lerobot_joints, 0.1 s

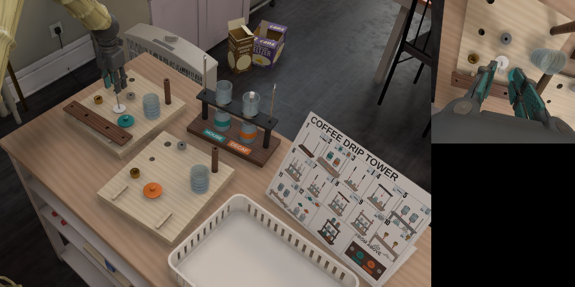R joints 124 -11 2 88 8 -36 17, 824 -101 1022, 0 0 -100, -24 -97 0, 34. Torso joints 816. Base. Camera -210 -840 2089, 63 22 -75, 35 -94 2
{"j1.pos": 124.3, "j2.pos": -10.8, "j3.pos": 1.5, "j4.pos": 88.0, "j5.pos": 8.0, "j6.pos": -36.0, "j7.pos": 17.4, "grip.pos": 31, "t1.pos": 815.9, "forward.pos": 0.0, "left.pos": 0.0, "turn_left.pos": 0.0}

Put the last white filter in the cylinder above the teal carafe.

{"j1.pos": 123.7, "j2.pos": -11.0, "j3.pos": 1.7, "j4.pos": 87.9, "j5.pos": 8.1, "j6.pos": -35.4, "j7.pos": 17.5, "grip.pos": 31, "t1.pos": 815.9, "forward.pos": 0.0, "left.pos": 0.0, "turn_left.pos": 0.0}
